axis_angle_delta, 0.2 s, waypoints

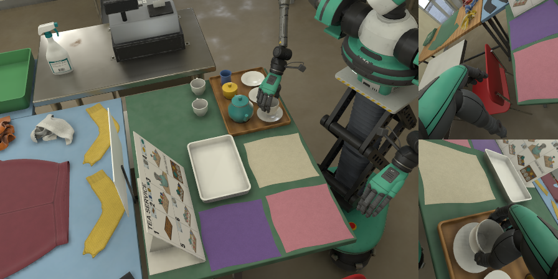R 251 -296 78, -1 1 -100, 95 33 0, 63, tips 16 10 124, 21 88 126, 4 89 125, -12 84 121, -28 85 109. L 399 331 214, 0 1 -100, -100 0 0, 96, tips 15 12 123, 21 -106 124, 4 -106 125, -13 -107 122, -28 -104 102. Base. Camera 1158 661 1282, -35 -58 -73, -81 58 -7

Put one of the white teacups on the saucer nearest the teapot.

right position: -0.2 -0.5 -0.4; rotation: -0.22 0.38 -0.90 0.7; gripper: 4.8; thumb: 0.0 1.5 -0.1; index: 0.0 -0.7 0.0; middle: 0.0 -0.8 -0.1; ring: 0.0 0.0 0.0
left position: 0.1 0.0 0.0
base: 0.0 0.0 0.0
